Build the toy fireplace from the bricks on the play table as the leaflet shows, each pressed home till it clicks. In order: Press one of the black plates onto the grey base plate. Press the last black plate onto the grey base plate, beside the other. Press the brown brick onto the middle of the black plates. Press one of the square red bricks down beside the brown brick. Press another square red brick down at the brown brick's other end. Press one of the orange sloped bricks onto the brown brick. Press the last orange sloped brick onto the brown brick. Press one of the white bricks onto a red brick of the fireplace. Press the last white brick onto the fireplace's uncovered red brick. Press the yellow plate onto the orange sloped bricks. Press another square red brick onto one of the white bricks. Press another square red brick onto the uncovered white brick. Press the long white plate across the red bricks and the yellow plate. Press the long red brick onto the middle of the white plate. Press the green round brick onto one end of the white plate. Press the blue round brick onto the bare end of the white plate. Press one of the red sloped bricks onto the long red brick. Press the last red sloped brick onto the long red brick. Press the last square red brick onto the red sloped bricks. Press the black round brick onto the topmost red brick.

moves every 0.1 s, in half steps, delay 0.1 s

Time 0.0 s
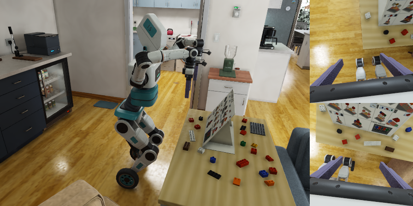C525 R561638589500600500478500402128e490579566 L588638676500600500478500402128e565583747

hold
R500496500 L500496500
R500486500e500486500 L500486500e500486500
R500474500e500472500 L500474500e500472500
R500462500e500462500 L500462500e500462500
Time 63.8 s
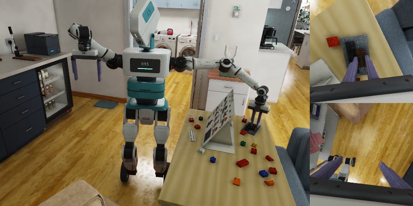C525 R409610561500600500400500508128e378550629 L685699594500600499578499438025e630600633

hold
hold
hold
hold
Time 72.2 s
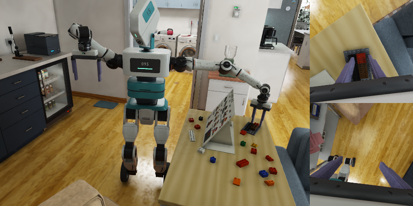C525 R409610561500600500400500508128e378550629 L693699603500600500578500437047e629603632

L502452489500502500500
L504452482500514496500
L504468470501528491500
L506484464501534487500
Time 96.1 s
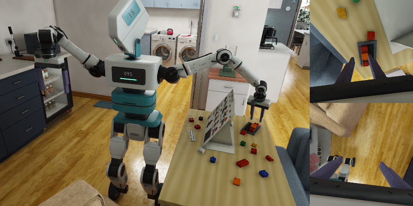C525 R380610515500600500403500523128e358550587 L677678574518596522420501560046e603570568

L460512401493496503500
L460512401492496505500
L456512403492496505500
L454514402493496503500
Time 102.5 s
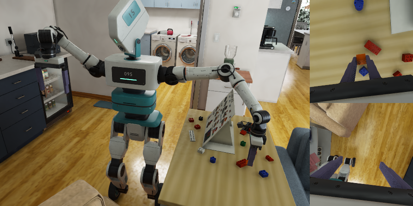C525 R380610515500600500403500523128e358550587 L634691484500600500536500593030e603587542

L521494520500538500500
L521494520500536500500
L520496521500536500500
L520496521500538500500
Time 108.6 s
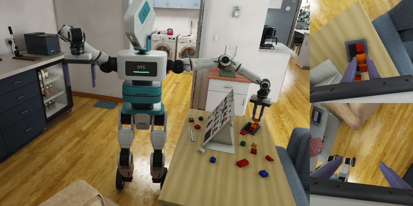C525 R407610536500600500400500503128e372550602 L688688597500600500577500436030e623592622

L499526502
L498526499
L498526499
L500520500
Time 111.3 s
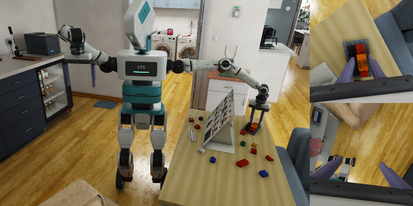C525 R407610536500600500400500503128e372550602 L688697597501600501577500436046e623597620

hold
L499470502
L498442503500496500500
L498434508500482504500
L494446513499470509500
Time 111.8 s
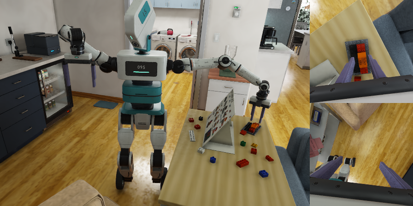C525 R407610536500600500400500503128e372550602 L687689597501600501579500439046e623592621

L495456520499464509500
L492462528502462508500
L490474539502462508500
L488490547502464508500
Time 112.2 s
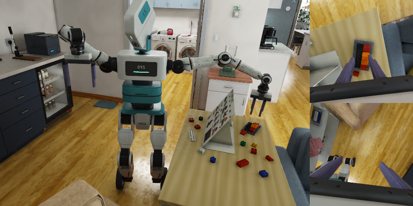C525 R407610536500600500400500503128e372550602 L686679602494600501593506462046e622588623

L487502548504464509500
L485506547504462509500
L483508548504462509500
L481508550506464509500
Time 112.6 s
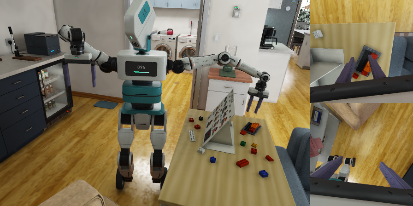C525 R407610536500600500400500503128e372550602 L683680613487599500599513490046e622587625

L481510547506464509500
L477510545506464509500
L475510545506464509500
L471508543508464510500
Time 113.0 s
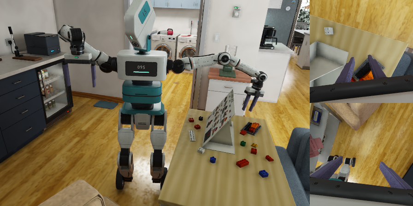C525 R407610536500600500400500503128e372550602 L678682625480598500596519522046e622587627

L469510540508464510500
L467510539509466508500
L464510536511466509500
L460508534511464509500
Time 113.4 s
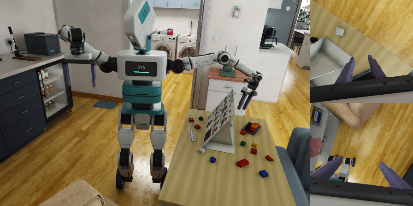C525 R407610536500600500400500503128e372550602 L671684632474597500586523545046e621586629

L460510532511464509500
L458510531511466509500
L456508527511466509500
L455508524513466510500
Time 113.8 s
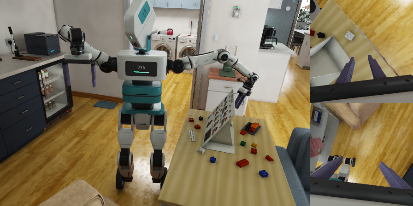C525 R407610536500600500400500503128e372550602 L661686640467594499566523571046e620582630

L451508522514466508500
L451510519514466508500
L450508516514466508500
L449508514515466509500
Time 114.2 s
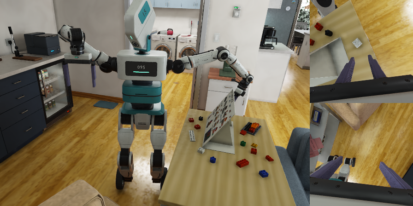C525 R407610536500600500400500503128e372550602 L651688644462592500547520586046e620580630

L451506512515466509500
L451508512515468509500
L450512509515468509500
L451516508517468510500
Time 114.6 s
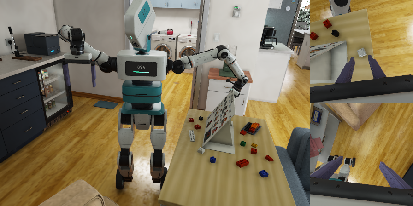C525 R407610536500600500400500503128e372550602 L640690647456590500522511597046e619577629

L461524507517468510500
L472528504514472508500
L485520502509484505500
hold
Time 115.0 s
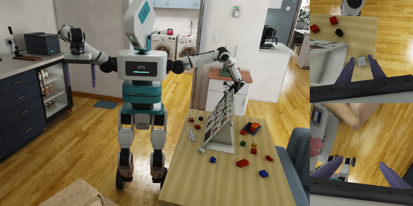C525 R407610536500600500400500503128e372550602 L632695648450587499499501600046e620580627

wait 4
L501500498
hold
hold
hold
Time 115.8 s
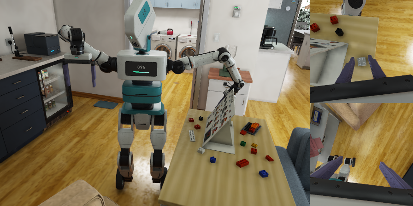C525 R407610536500600500400500503128e372550602 L632695648450586499499500600046e620581627

L501520498
L501536498500500500491
L499536497
L500524500
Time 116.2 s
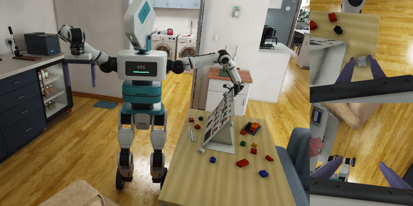C525 R407610536500600500400500503128e372550602 L633700647450586499499500600046e621585626

L500512500
hold
hold
L500500500501500498462
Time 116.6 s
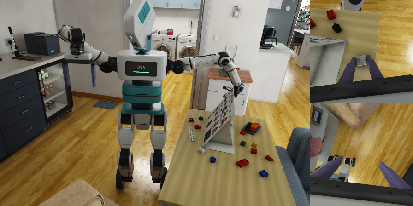C525 R407610536500600500400500503128e372550602 L633702647450586499499500600037e622588626

hold
hold
hold
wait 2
L513474498
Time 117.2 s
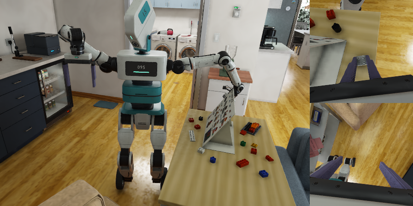C525 R407610536500600500400500503128e372550602 L633702647450587500499500600030e622587626

L533450496
L564454495
L591472490
L592486483498504499500
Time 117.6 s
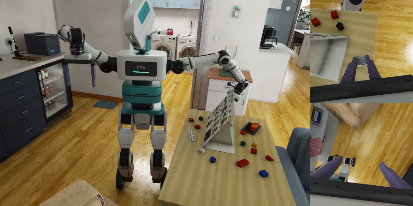C525 R407610536500600500400500503128e372550602 L643694646451587500499499600030e622586626

L582492480498508496500
L563496482494516494500
L543500484490528489500
Re500500500 L535500489489534487500e500482496
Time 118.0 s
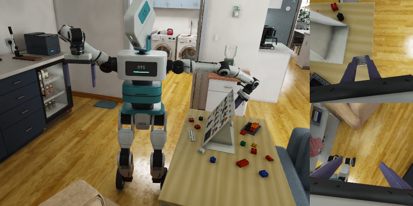C525 R407610536500600500400500503128e372550602 L660692642454589502512503599030e623603623

Re500500500 L533498488489534487500e500478493
L531498488491534488500
L530498485491536488500
L531498484493536489500
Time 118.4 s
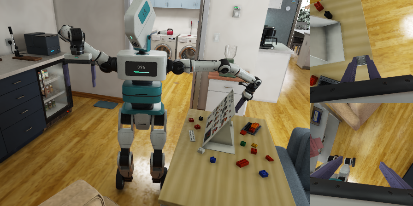C525 R407610536500600500400500503128e372550602 L667692639464593507538508592030e623598622

L531498484495534490500
L529498483496536491500
L528496482496536491500
L526496481497536489500
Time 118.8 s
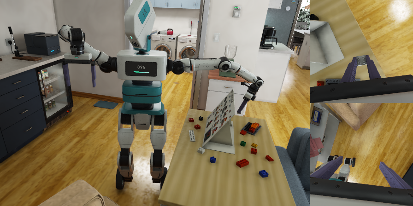C525 R407610536500600500400500503128e372550602 L672691636473596512560507580030e623595622

L524498480496536491500
L525496478498536492500
L523496477500536493500
L523496477501536491500
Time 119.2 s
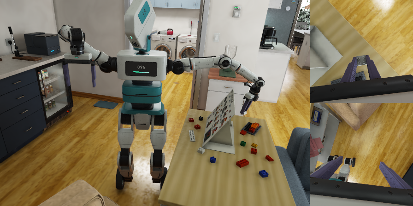C525 R407610536500600500400500503128e372550602 L679690630485597517582503557030e622590621

L522498476502536492500
L522496476503538495500
L520496475503538495500
L518498474503536495500
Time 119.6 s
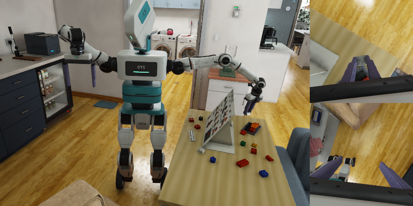C525 R407610536500600500400500503128e372550602 L683690625495597522595498531030e622587620

L518496474506536494500
L517496473506536494500
L517496473508536495500
L514496473508536498500
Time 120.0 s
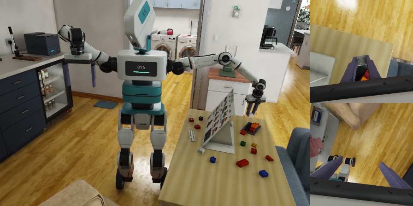C525 R407610536500600500400500503128e372550602 L687689620504596526600493507030e621585618

L514496473508536498500
L513496471509536496500
L513496471511536497500
L513496471513536498500
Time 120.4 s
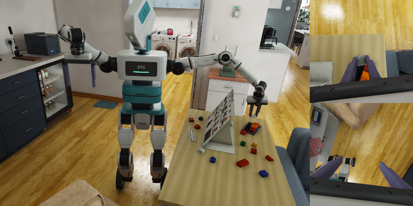C525 R407610536500600500400500503128e372550602 L690688613514594530597492479030e621584616

L512498472513534498500
L512502472513534498500
L512504472514534499500
L510512476517534499500
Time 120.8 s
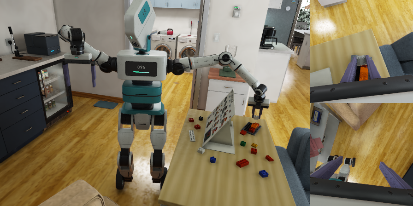C525 R407610536500600500400500503128e372550602 L693688607524591535588494453030e621585614

L509520482517534499500
L506516490512524500500
L502506497
hold
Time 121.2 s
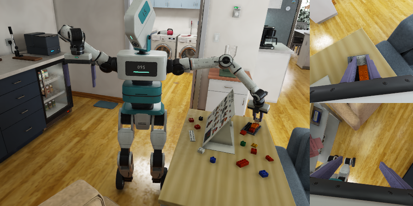C525 R407610536500600500400500503128e372550602 L694691604532587538577500436030e622589612

hold
L500512500
L500524500
L500524500
L500516500
